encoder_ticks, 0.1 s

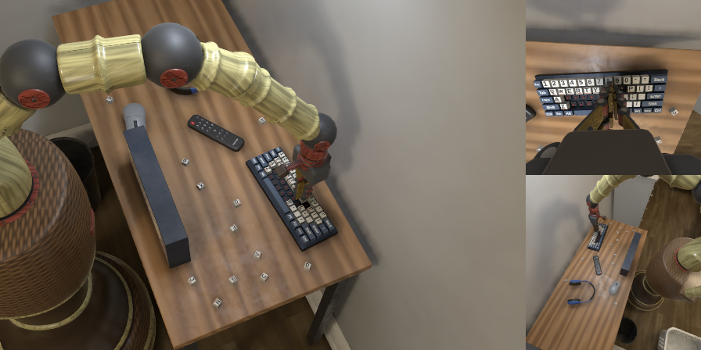R joints -3 48 28 63 1 40 -19, 731 45 56, 0 1 -100, 37 -93 -1, 0. Torso joints 283. Base. Camera 456 -691 1401, 11 51 -85, 99 -13 5
2009,2598,2371,2759,2054,2507,1834,0,283,0,0,2048

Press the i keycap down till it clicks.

2009,2599,2371,2759,2054,2507,1834,0,283,0,0,2048
